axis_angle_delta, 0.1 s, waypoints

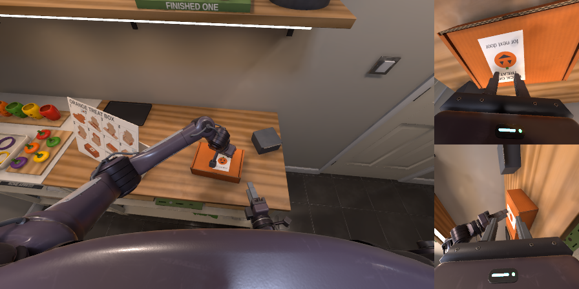R 343 -132 132, 96 16 -25, -24 -4 -97, 40. L 530 -38 95, 27 -14 -95, 47 88 0, 32. Base. Head 0 56. Camera 127 -3 771, 56 0 -83, 0 -100 0

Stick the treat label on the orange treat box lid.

right position: -0.2 0.0 0.2; rotation: -0.10 0.16 0.98 0.7
left position: -1.8 0.4 -0.8; rotation: -0.13 -0.99 0.06 0.5
base: 0.0 0.0 0.0
head: 0.1 0.0
